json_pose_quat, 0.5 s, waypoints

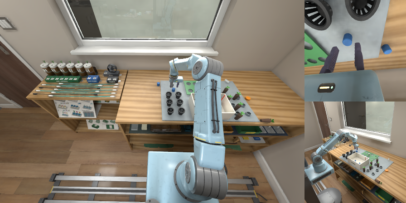R 694 44 76, -1 1 -100, -2 100 1, 43. Base. Camera 17 187 698, 63 2 -78, 3 -100 0
{"arm": {"position": [0.694, 0.044, 0.076], "rotation": [0.004, 0.009, -1.000, -0.003], "gripper": 0.043}, "base": [0.000, 0.000, 0.000]}

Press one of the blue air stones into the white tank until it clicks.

{"arm": {"position": [0.696, 0.044, 0.064], "rotation": [0.002, 0.008, -1.000, -0.003]}}
